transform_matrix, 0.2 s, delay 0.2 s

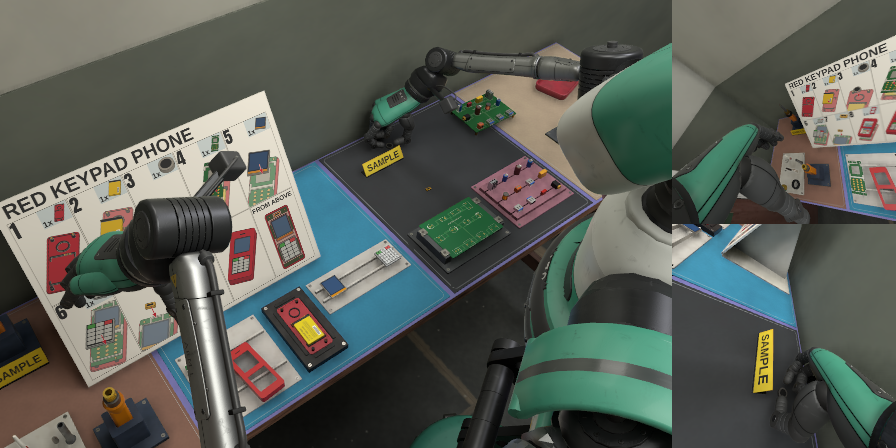R 470 -495 0, -1 0 -100, 82 58 -1, 9, tips 18 29 106, 18 63 107, 6 43 73, -10 40 66, -22 39 59. L 520 224 349, 0 0 -100, -100 0 0, 96, tips 15 12 123, 21 -106 124, 4 -106 125, -13 -107 122, -28 -104 102. Base. Camera 164 511 956, 25 -60 -76, -91 -41 2
right matrix: -0.578 0.816 -0.008 0.470 0.816 0.578 0.000 -0.495 0.004 -0.006 -1.000 0.000; gripper: 0.009; thumb: 0.018 0.029 0.106; index: 0.018 0.063 0.107; middle: 0.006 0.043 0.073; ring: -0.010 0.040 0.066; little: -0.022 0.039 0.059
left matrix: -0.002 -1.000 0.002 0.520 -1.000 0.002 -0.005 0.224 0.005 -0.002 -1.000 0.349; gripper: 0.096; thumb: 0.015 0.012 0.123; index: 0.021 -0.106 0.124; middle: 0.004 -0.106 0.125; ring: -0.013 -0.107 0.122; little: -0.028 -0.104 0.102
base: 0.000 0.000 0.000

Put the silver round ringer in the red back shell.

right matrix: -0.577 0.816 -0.007 0.470 0.816 0.577 -0.001 -0.495 0.003 -0.006 -1.000 -0.005; thumb: 0.018 0.030 0.107; index: 0.018 0.064 0.108; middle: 0.006 0.043 0.074; little: -0.021 0.039 0.060
